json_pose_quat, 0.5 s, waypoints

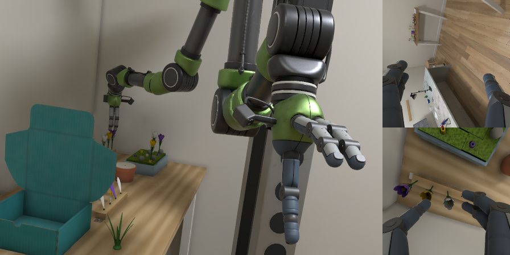R 413 -628 165, -1 1 -100, -18 98 1, 53, tips 0 -36 146, 12 35 147, -12 34 147. L 82 710 389, 1 83 -56, 2 -56 -83, 126, tips 0 75 145, 12 -74 147, -12 -74 147. Base. Camera 279 1119 534, -12 -97 -19, -99 10 12
{"right": {"position": [0.413, -0.628, 0.165], "rotation": [0.004, 0.090, -0.996, -0.003], "gripper": 0.053, "thumb": [0.000, -0.036, 0.146], "index": [0.012, 0.035, 0.147], "middle": [-0.012, 0.034, 0.147]}, "left": {"position": [0.082, 0.710, 0.389], "rotation": [0.469, -0.883, -0.007, -0.007], "gripper": 0.126, "thumb": [0.000, 0.075, 0.145], "index": [0.012, -0.074, 0.147], "middle": [-0.012, -0.074, 0.147]}, "base": [0.000, 0.000, 0.000]}

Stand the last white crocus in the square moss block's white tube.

{"right": {"position": [0.441, -0.623, 0.156], "rotation": [0.001, 0.187, -0.982, 0.001], "gripper": 0.054, "index": [0.012, 0.036, 0.147]}}
